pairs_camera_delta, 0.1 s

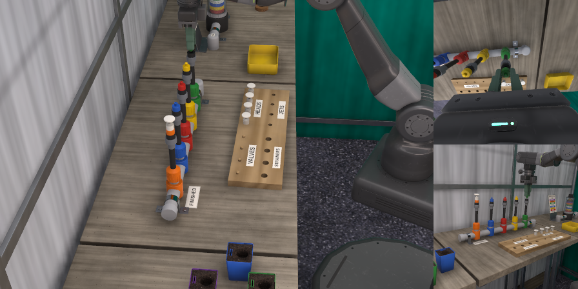R -72 -286 1692, 2 78 62, 10 -62 78, 18. Base. Camera 1063, -1 -78 -62

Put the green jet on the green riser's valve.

position x=+0 y=+4 z=+4 rotation rx=+0.0 ry=+0.0 rz=+0.0 grip=-6 | base forward=+0 left=+0 turn_left=+0.0
